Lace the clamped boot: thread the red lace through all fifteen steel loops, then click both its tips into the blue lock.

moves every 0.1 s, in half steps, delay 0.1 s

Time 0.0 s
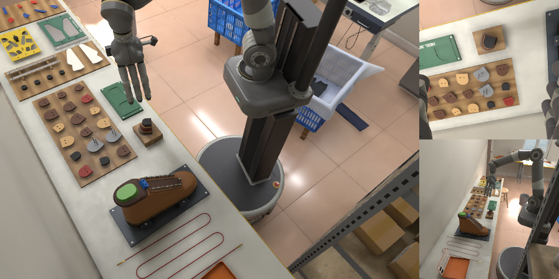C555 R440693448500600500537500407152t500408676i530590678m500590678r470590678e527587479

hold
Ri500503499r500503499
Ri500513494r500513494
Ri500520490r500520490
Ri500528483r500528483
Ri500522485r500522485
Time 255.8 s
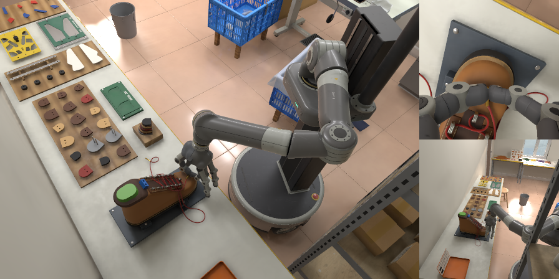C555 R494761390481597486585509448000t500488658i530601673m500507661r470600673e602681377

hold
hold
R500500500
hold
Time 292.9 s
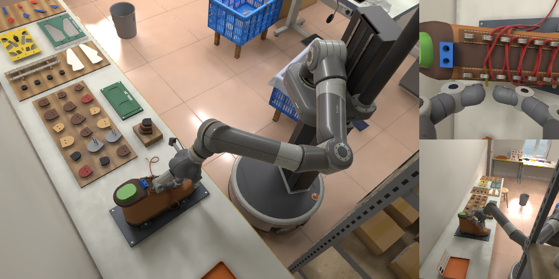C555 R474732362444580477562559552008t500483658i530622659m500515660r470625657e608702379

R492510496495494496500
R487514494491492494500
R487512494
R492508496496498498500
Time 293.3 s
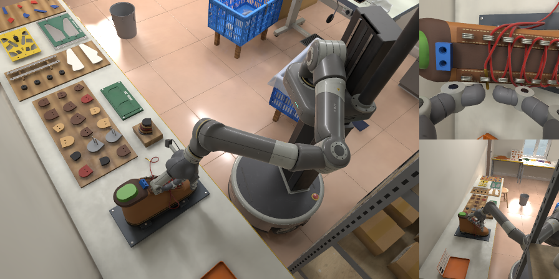C555 R472734361447580472561559553008t500483658i530622659m500515660r470625657e605700379

R497508495
R496506498
hold
R498502501
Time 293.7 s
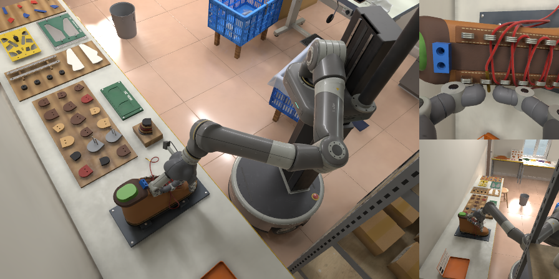C555 R471736360448580470561559552008t500484658i530622659m500515660r470625657e603700379

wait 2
Rt500504500i500503498m500495499
hold
Rt500504500m500495500
Rt500504500m500495500
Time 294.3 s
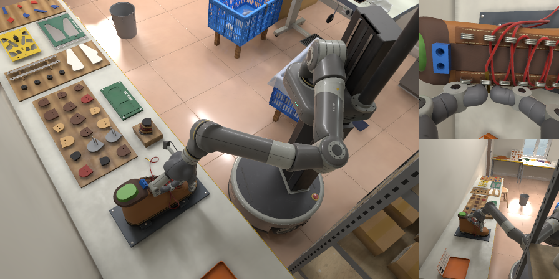C555 R471736360448580470561559552001t500487657i530624658m500511660r470625657e603700379

Rt500500501
Rt500501499i500498501m500497498r500498502
Rt500501499i500493506m500497498r500495505
Rt500502499i500493506m500497498r500493506
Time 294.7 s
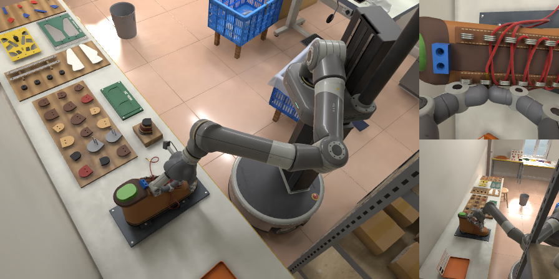C555 R471736360448580471561559552000t500488657i530623658m500508660r470624657e603700379

R501500497502500499500i500493505r500492506
R506496494504500495500i500492506r500492506
R509494489503500493500i500492506r500492506
R515492483501500490500r500492505
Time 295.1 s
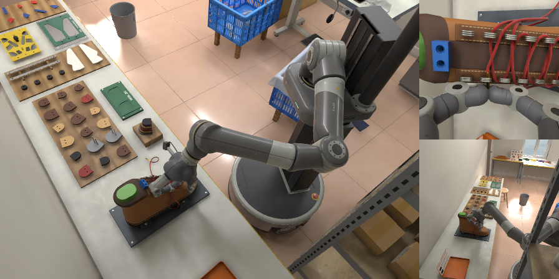C555 R472736359450582472563557553000t500488657i530614665m500508660r470615665e603699379

R518494481497498488500i500493504r500494504
R519494478494498487500i500495503r500496503
R516496480495498489500
R509498489
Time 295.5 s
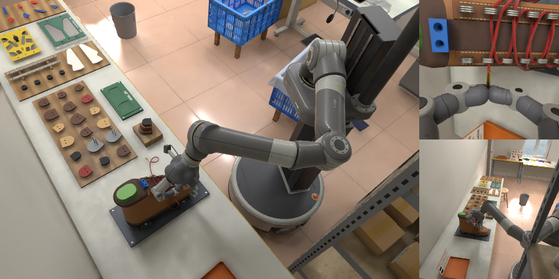C555 R475735355456585470567553552000t500488657i530607670m500508660r470608670e603693378

Rr500500499
R500500500499500498500
Rr500500499
Rr500499501
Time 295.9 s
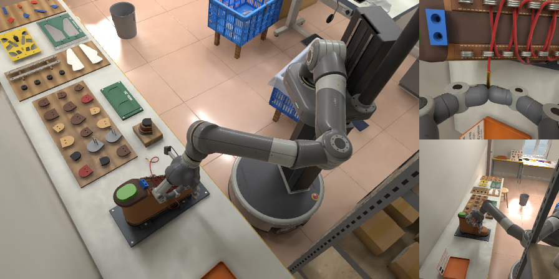C555 R476735353459586469568552552000t500488657i530606671m500508660r470606670e602691378

R503500501500498500500m500496498
R516502506507488503500t500502499i500498501r500497502e514514500
R536504515516474506500i500497502r500496502e526522500
R554510524522460507500i500496502r500496502e538524499
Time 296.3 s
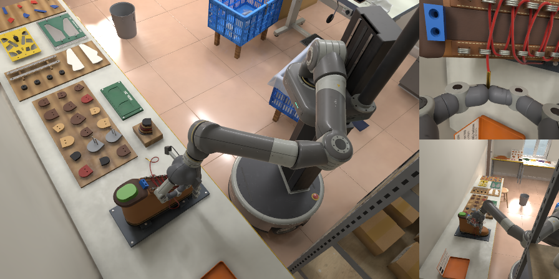C555 R479735354460586469563551558000t500488657i530605671m500508660r470605671e603692378

R563516533525450510500i500496502r500497502e542532501
R560528547528442510500
R554540560529436507500r500498501
R550546568530434506500e518526505
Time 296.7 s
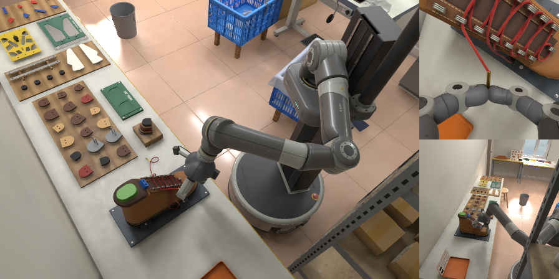C555 R492740363465589471530540587000t500488657i530601673m500508660r470601673e612699378

R548546569530434506500e524508501
R548546566529434507500e526500500
R547546567529434507500e524502501
R534542562529436507500e511506502
